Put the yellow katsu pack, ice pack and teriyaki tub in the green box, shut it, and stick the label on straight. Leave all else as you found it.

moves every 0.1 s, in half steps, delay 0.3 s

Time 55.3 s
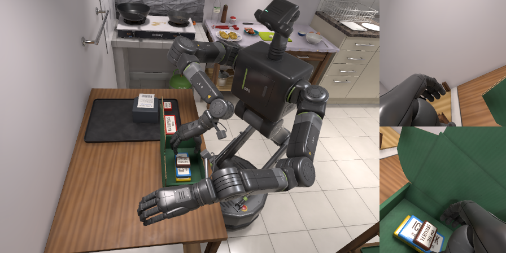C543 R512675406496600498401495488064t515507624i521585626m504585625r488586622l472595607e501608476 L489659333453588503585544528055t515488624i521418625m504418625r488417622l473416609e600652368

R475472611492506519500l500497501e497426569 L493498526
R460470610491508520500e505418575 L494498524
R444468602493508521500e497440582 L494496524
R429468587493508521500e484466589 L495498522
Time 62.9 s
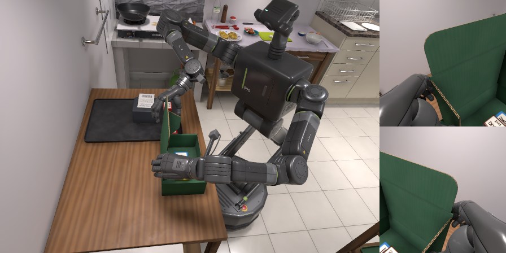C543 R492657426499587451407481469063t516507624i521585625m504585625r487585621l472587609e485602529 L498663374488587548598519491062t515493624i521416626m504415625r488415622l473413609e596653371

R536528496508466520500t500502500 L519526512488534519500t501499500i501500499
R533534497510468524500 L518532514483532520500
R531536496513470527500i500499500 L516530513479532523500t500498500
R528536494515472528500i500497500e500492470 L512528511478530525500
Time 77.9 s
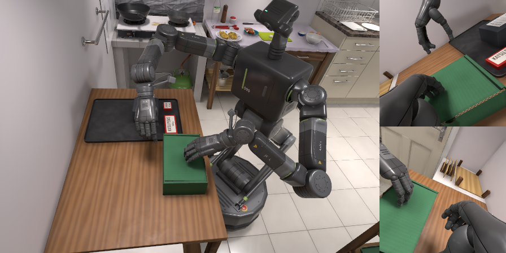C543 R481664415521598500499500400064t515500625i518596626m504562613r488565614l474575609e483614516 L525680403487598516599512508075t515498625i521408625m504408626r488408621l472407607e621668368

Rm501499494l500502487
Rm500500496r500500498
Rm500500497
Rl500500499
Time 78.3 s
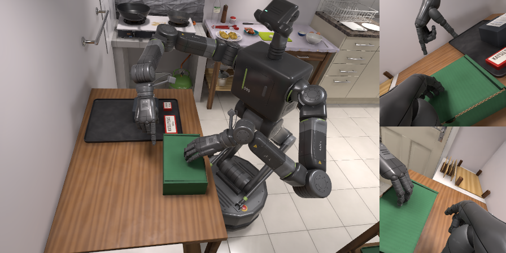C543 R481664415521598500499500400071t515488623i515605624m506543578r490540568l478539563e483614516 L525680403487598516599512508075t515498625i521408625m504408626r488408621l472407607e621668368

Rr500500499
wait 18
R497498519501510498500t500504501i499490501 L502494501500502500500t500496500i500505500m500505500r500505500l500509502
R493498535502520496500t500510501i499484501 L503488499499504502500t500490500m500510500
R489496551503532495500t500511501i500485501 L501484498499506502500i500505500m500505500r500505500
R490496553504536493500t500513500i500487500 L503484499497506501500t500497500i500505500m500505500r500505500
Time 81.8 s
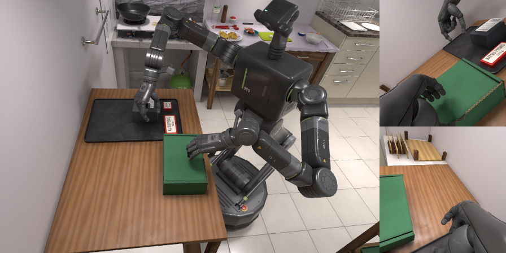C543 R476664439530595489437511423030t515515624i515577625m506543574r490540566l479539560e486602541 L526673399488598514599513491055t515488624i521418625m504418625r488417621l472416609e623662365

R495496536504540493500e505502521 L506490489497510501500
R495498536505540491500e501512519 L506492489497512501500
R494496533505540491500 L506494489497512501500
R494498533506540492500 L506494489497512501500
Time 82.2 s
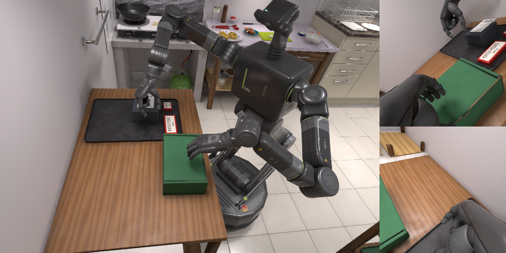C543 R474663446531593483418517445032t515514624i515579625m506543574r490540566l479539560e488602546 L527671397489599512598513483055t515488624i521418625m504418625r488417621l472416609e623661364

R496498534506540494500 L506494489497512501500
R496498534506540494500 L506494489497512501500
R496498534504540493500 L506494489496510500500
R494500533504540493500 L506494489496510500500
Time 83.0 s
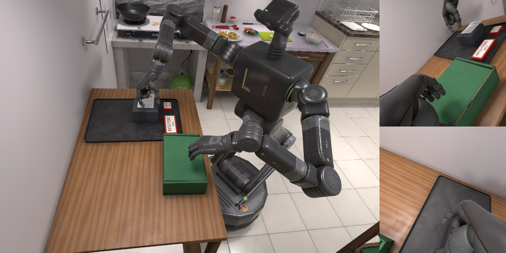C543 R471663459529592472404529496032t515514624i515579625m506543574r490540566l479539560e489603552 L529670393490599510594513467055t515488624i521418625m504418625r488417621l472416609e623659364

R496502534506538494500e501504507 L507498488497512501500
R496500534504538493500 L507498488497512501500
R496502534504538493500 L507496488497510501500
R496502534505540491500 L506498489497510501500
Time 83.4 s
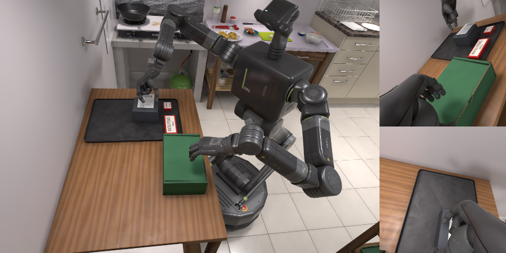C543 R470664465526591467408534522032t515514624i515579625m506543574r490540566l479539560e489604554 L529669390490599509591513460055t515488624i521418625m504418625r488417621l472416609e623659363

R495504536506540492500 L506498489496512500500
R495504536506540492500 L507498488496512500500
R495504536506540494500 L507498488497512501500
R495504536504540493500 L506498485497512501500
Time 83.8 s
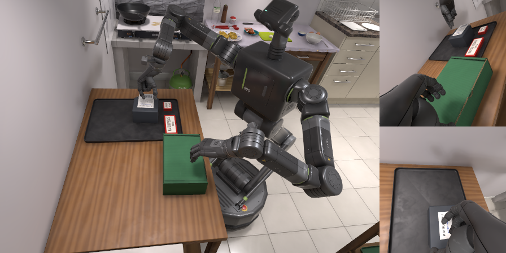C543 R468665471521591464419537546032t515514624i515579625m506543574r490540566l479539560e490604555 L530669388490599508587512453055t515488624i521418625m504418625r488417621l472416609e624658363

R496504537504540493500e503498506 L506498485497512501500
R494506537504540493500 L507498486497510501500
R495508540504540493500 L507498486497510501500
R494510542504540493500 L507498486497510501500
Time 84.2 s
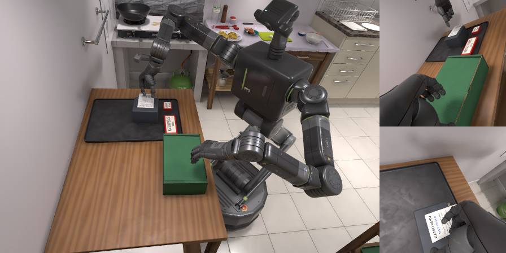C543 R467666477516591462434538564032t515514624i515579625m506543574r490540566l479539560e490605556 L531669386491599507584512447055t515488624i521418625m504418625r488417621l472416609e623658363

R493510544505540491500 L507498488497508501500
R492512545505540491500 L506498489497506501500
R491516547505538491500 L506498489497506501500
R493518548506538494500 L506498489497506501500
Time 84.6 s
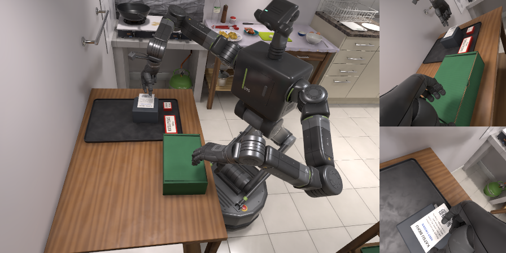C543 R465667484511591461455540580032t515514624i515579625m506543574r490540566l479539560e491606559 L532669383491599506580511440055t515488624i521418625m504418625r488417621l472416609e623657363

R494518542505532496500 L505498491
R496514534504524497500 L504500493500504500500
R497508519501512498500e503500506 L503498495500502500500
hold
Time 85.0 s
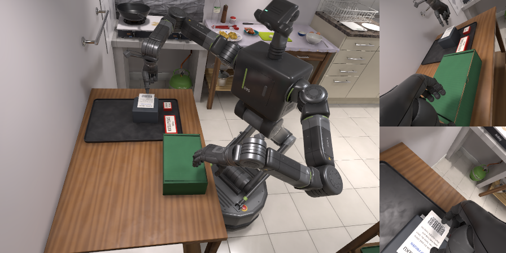C543 R463671494505592462483539591032t515514624i515579625m506543574r490540566l479539560e492609562 L533669380490599504576510436055t515488624i521418625m504418625r488417621l472416609e623657363

R502498501500500500500 L503498499
hold
hold
hold
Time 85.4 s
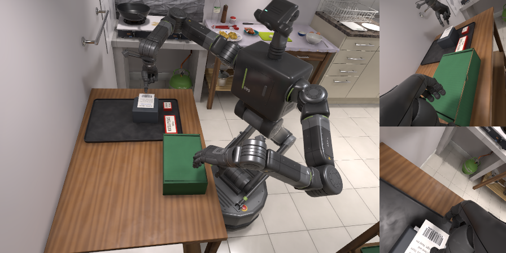C543 R462673499502593462494538592032t515514624i515579625m506543574r490540566l479539560e492610564 L533669379491599504575510435055t515488624i521418625m504418625r488417621l472416609e623656363

hold
L504498500
hold
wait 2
R501520498e495514497
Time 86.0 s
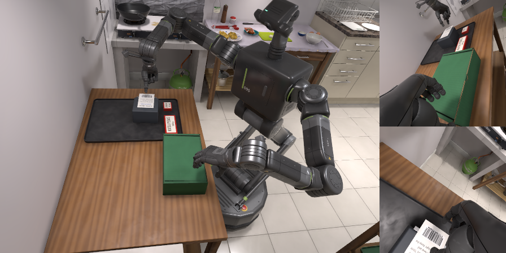C543 R462673499502593463494537593032t515514624i515579625m506543574r490540566l479539560e492610564 L533669379491599504575510435055t515488624i521418625m504418625r488417621l472416609e623656363

R502540496e491524495
R502548492e490522490
R502536483e489510483
R504518475
R504504471
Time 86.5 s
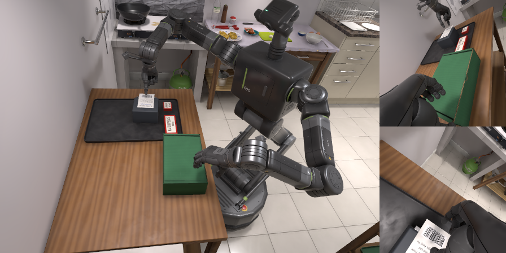C543 R462677498502593463494537593032t515514624i515579625m506543574r490540566l479539560e491612563 L533669379491599504575510435055t515488624i521418625m504418625r488417621l472416609e623656363

R505498478
hold
hold
hold
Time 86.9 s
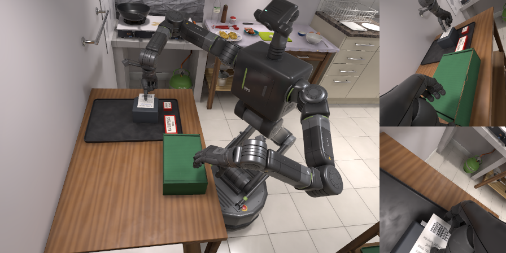C543 R462682494502593463494537593032t515514624i515579625m506543574r490540566l479539560e489612559 L533669379491599504575510435055t515488624i521418625m504418625r488417621l472416609e623656363

R502496505t500503500i500497500
R502494505t500505500i500495500
R501492507t500505500i500495500
R502490505t500504500i500495500
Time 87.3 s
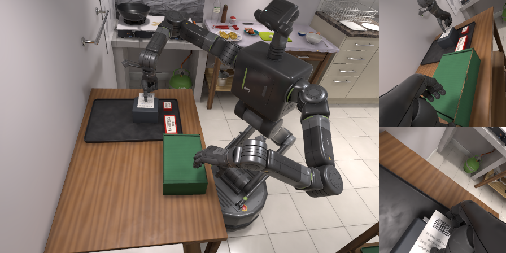C543 R462682493502593463494537593032t515514624i515579625m506543574r490540566l479539560e489612558 L533669379491599504575510435055t515488624i521418625m504418625r488417621l472416609e623657363

R502490505t500504500i500495500
R502488505t500504500i500495500
R502488505t500504500i500495500
R503488504t500504500i500494500
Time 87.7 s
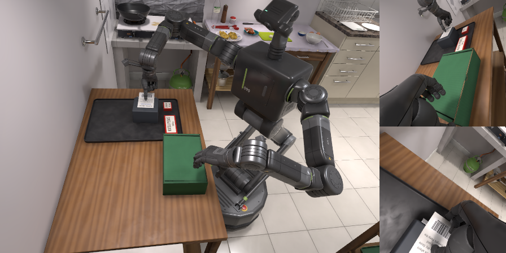C543 R462681494502593463494537593024t515519624i515574626m506543574r490540566l479539560e489612559 L533669379491599504575510435055t515488624i521418625m504418625r488417621l472416609e623657363

R503490504t500504500i500494500
R503490504t500505500i500494500
R501490503t499505500i500494500
R502490501t499505500i500494500
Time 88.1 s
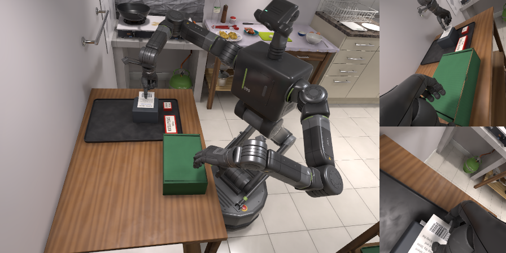C543 R462680495502593463494537593018t515524625i515569626m506543574r490540566l479539560e490612560 L533669379491599504575510435055t515488624i521418625m504418625r488417621l472416609e623657363

R502490501t500505500i501494500
R502492501t500505500i501494500
R502492501t500505500i501494500
Rt500505500i501494500
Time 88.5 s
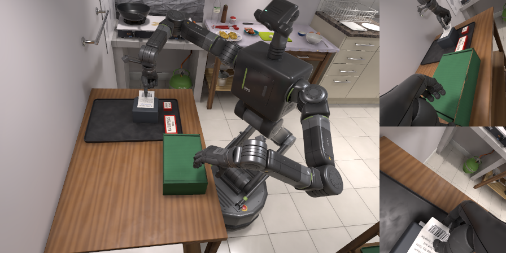C543 R462678495502593463494537593007t515530625i515560626m506543574r490540566l479539560e490612561 L533669379491599504575510435055t515488624i521418625m504418625r488417621l472416609e623657363

R503494499t500505500
Rt500505500i500497499
Rt500502499i500498499
R502496501t501506498i501494498m500500499r500500499l500500499
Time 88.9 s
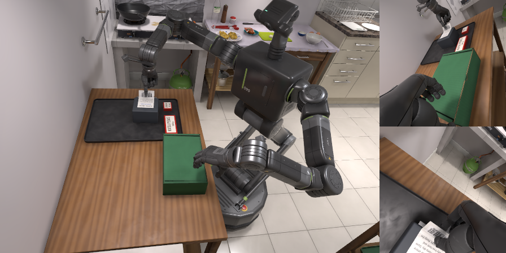C543 R462677496502593463494537593000t515536625i517553626m506543574r490540566l479539560e490612561 L533669379491599504575510435055t515488624i521418625m504418625r488417621l472416609e623657363

Rt501511496i502490496m500500497r500500497l500500497
Rt501514495i502490496l501500497
Rm500500497r500500497
R502490496t501513496i501492497m500500497r500500497l501501498
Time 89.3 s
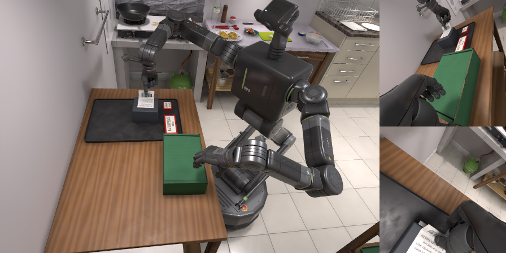C543 R462677495502593463494537593000t515537625i517549625m506543574r490540566l479539560e490612561 L533669379491599504575510435055t515488624i521418625m504418625r488417621l472416609e623657363

R502478492m500500497l500500498
R502466488m500500497r500500497l500500498
R504462484m500500497l500500498
R504460480m500500497r500501497l500501498
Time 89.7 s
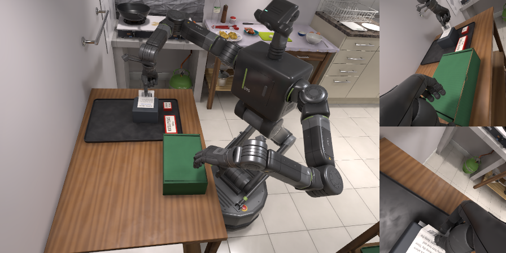C543 R462676495502593463494537593000t515537625i518548624m506543570r490540563l479540557e490612561 L533669379491599504575510435055t515488624i521418625m504418625r488417621l472416609e623657363

R504456480
R504448480m500501497r500501498l500501498e500474479
R504436480e502466479
R504434480
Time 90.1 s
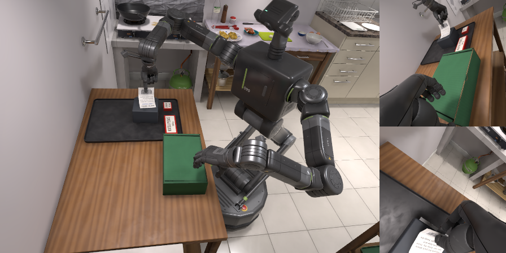C543 R462670492502593463494537593000t515538625i518548625m506544566r490540559l479540554e490609559 L533669379491599504575510435055t515488624i521418625m504418625r488417621l472416609e623657363

R503438481t502513496m500501499r500501499l500501499
R505456487
R503476495
Rr499501499
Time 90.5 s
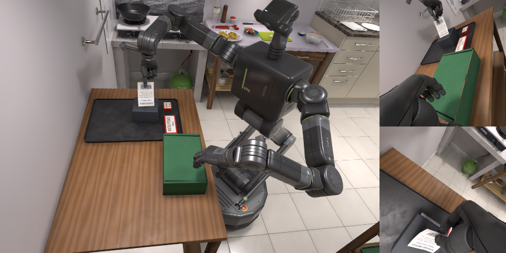C543 R462659488502593463494537593000t515538625i518548625m506545563r490541557l478541552e490603555 L533669379491599504575510435055t515488624i521418625m504418625r488417621l472416609e623656363

hold
hold
R515496481500490500500
R528494456501480498500
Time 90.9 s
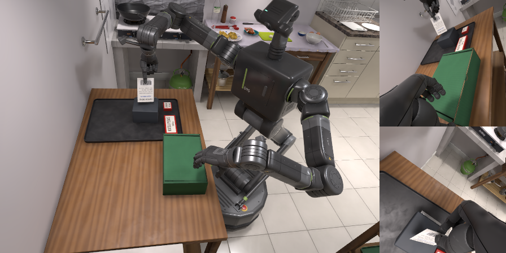C543 R463653486502593463494537593000t515538625i518548625m506545562r490542556l478542551e490601553 L533670379491599504575510435055t515488624i521418625m504418625r488417621l472416609e623657363

R544490430503468499500
R549488420503464499500e495470436
R555486414501460498500t503512495r500501500
R555488414501460498500
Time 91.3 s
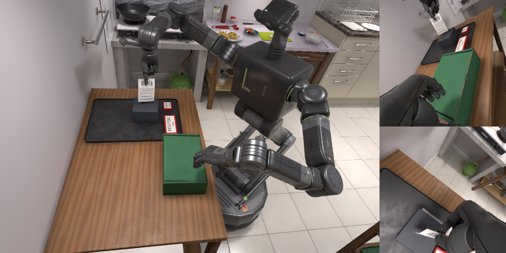C543 R465653483505593463488537592000t515538625i518548625m506545562r490542556l478542551e490600550 L533669379491599504575510435055t515488624i521418625m504418625r488417621l472416609e623656363

R555490414501460498500
R555490414501460498500
R554492415501460498500
R555494414501460498500e510484417
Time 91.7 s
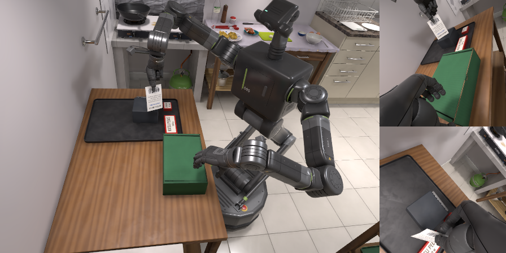C543 R473651469513593466469536588000t515538624i518548624m506545562r490543556l478542551e489595538 L533670379491599504575510435055t515488624i521418625m504418625r488417621l472416609e623657363

R556496412501460498500e514486414
R556498412501460498500e516490414
R554502415501460498500e516498418
R554504415501460498500
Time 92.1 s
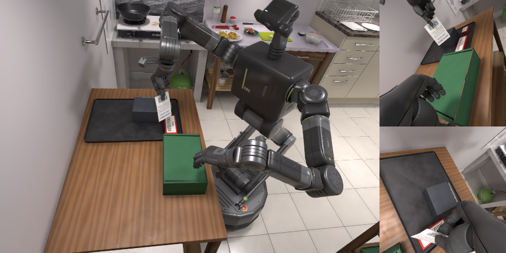C543 R484650453522593472447536577000t515538624i518548624m506545562r490543556l478542551e489592522 L533669379491599504575510435055t515488624i521418625m504418625r488417621l472416609e623657363

R554508415501460498500
R555508414501462498500
R555512414501462498500
R556512416501462498500e538510416
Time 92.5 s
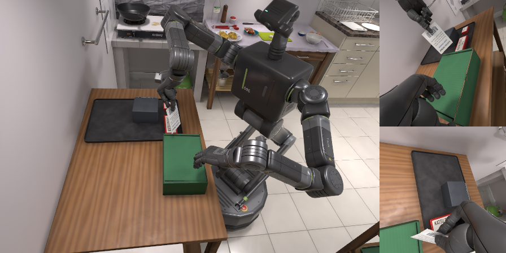C543 R496651434531593482427535558000t515538624i518548624m506545562r490543556l478542551e493591506 L533669379491599504575510435055t515488624i521418625m504418625r488417621l472416609e623657363

R555512418501460498500t504513496i500493497
R551510421500462500500
R542508434500470500500
R532506453500478500500
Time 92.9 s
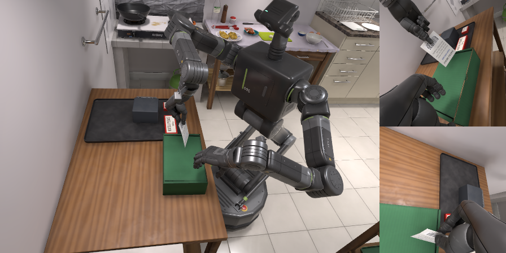C543 R507653417535593492415536538000t515538624i518548624m506545562r490543556l478542551e499594489 L533670378491599504575510435055t515488624i521418625m504418625r488417621l472416609e623657363

R517502477
hold
hold
hold
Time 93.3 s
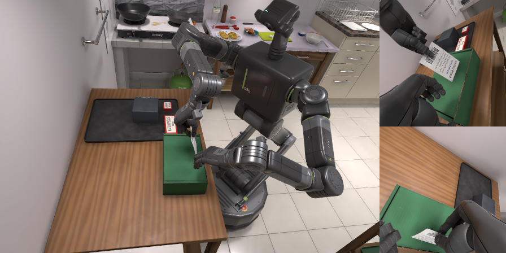C543 R515655404536593501409535520000t515537624i517547624m506545562r490543556l478542551e506597477 L534670378490599504575510435055t515488624i521418625m504418625r488417621l472416609e623656363

hold
hold
Ri501494498
R497496505
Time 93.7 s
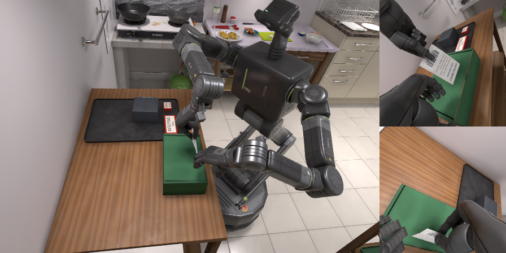C543 R516655403536593501408536518000t515537624i517547624m506545562r490543556l478542551e507597476 L533669379490599504575510435055t515488624i521418625m504418625r488417621l472416609e623656363

hold
hold
hold
R499508502497494494500 L499500511
R493518501495490488500 L499506520
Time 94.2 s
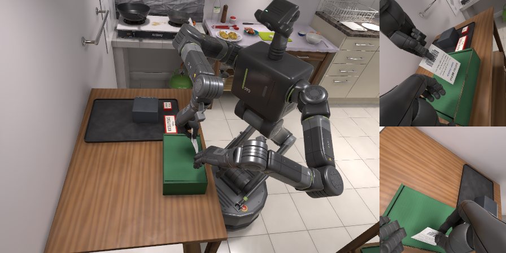C543 R515655403536593501408536518000t515538624i517548625m506545562r490543556l478542551e506597476 L533670378490599504575510435055t515488624i521418625m504418625r488417621l472416609e623656363

R482530500494488486500 L497510530
R471534498495490488500 L496514537
R460536499497494494500 L495516543
R455536499 L494518545500498500500
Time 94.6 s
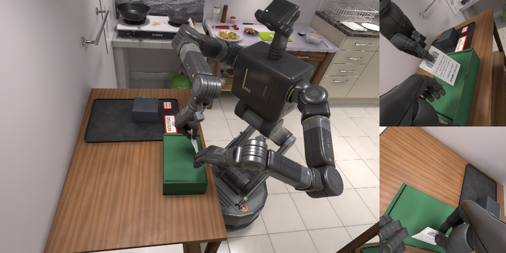C543 R515656403540592501409539515000t515538624i517548625m506545562r490543556l478542551e505598477 L533670380490599504575510435055t515488624i521418625m504418625r488417621l472416609e623657363

R460540499e491524500 L492516545
R466542500500500500500i502491497e495520497 L489514542
R474542502 L489512537
R481542501 L490510531
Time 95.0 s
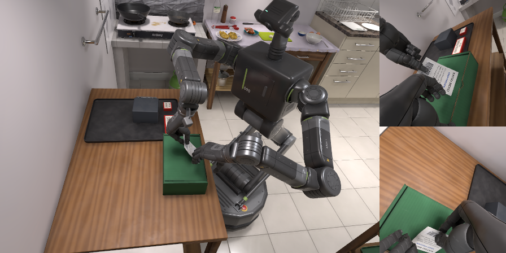C543 R508664402544590501411544510000t515538624i517549625m506545562r490543556l478542551e501604478 L532673387491599504576510435055t515488624i521418625m504418625r488417621l472416609e623659364

R488538501 L491508525
R492534502 L495506518
R496520503 L498502512
hold
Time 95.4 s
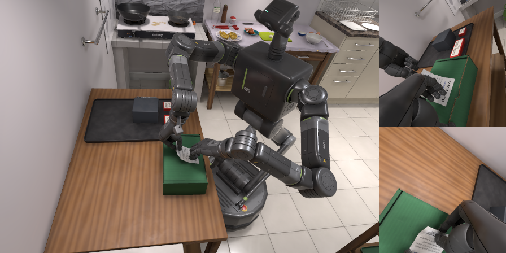C543 R503672401545589501411544510000t516539624i518549625m506545562r490543556l478542551e499608478 L530676394491599504576510436055t515488624i521418625m504418625r488417621l472416609e621662365

hold
hold
hold
hold
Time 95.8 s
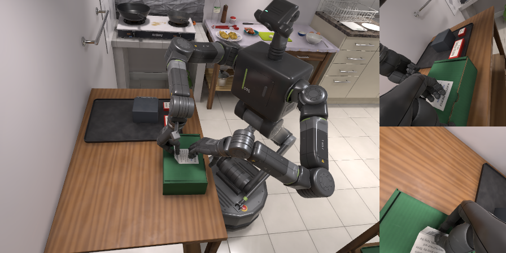C543 R502677401545590501411544510000t516539624i518549625m506545562r490543556l478542551e499611477 L529677396491599504576510436055t515488624i521418625m504418625r488417621l472416609e620662365

hold
L498498504
hold
hold
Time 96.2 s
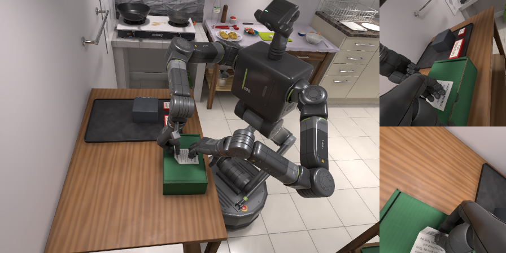C543 R502677401544590501411544510000t516539624i518549625m506545562r490543556l478542551e499611477 L529677396490599504576510436055t515488624i521418625m504418625r488417621l472416609e620662365

hold
Rt502509497i500493497 L498508504
R504496502t501503499i500498499 L496518503500502500500
R505496503t500499500i500501500 L496522503
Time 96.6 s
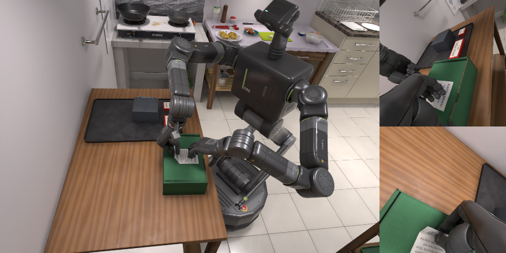C543 R502677401544590501411544510000t516539624i518549625m506545562r490543556l478542551e499611477 L529677396490599504576510436055t515488624i521418625m504418625r488417621l472416609e620662365

R505496503t500498500 L499518502
R505496503t500498500i500501501 L501512503
R504494502t500497500i500502501 L502512501
Rt500495500i499507500m500499502r500499501l500499501
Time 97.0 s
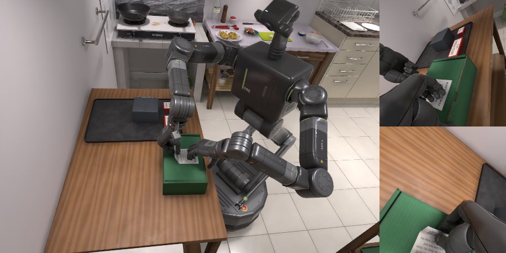C543 R502677401544590501411544510000t516538624i518550625m506545562r490543556l478542551e499611477 L529680396490599504575510435055t515488624i521418625m504418625r488417621l472416609e620664366

Rt500489500i498517499m500499505r500499502l500500503
Ri497520497m500500506r500498506l500499504
Rt500494500i497517497m500500503r500499504l501498506
Rt499500500i497511498m500498505r500497504l501498504
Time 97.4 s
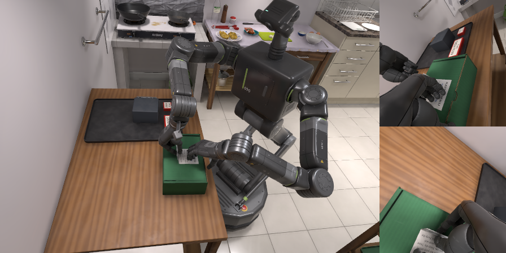C543 R503676401544590501411544510000t516534624i518553626m506545563r490543556l478542551e499611477 L528681396489599505575512435055t515488624i521418625m504418625r488417621l472416609e620664366

R495494504i497506499m500499505r500498503l500500502 Li500502500m500503501
R493494505499500502500i498503500m500500505r500499503l500500501 Li500503500
R490492506497494505500i499501501m500500502 Lm500504501
R488490505496488512500i499499502m500500501l501499502
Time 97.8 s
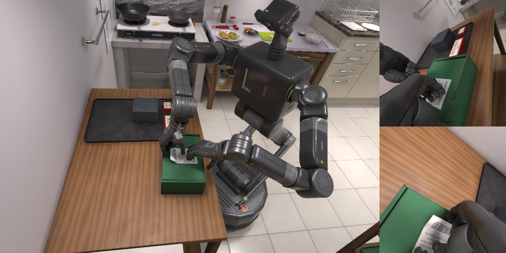C543 R504677401545589501411545509017t515526624i515571623m506544569r490540562l478540557e499611477 L528681396489599505575512435057t515488624i521416625m504416625r488417621l472416609e620664366

R484486505494482515500i499498502m500500501r500501501l501500501 Li500503501m500504501
R482484504493480517500i499498501r500501501l501500501 Lm501505501
R485486503493484517500i500495500r500501501
R486488501496488520500i501495500 Li501502500
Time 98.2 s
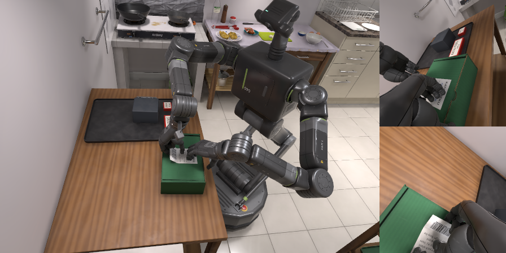C543 R503676401542591502410542505015t515527624i514571624m506543573r490539565l478540559e499611478 L528681396488599505575512435057t515488624i521417625m503416625r488417621l472416609e620664366

R486486501497494523500
R487482500498496526500
R493480501498500521500e514474496 Li500501499m501505500
R499484502498500517500
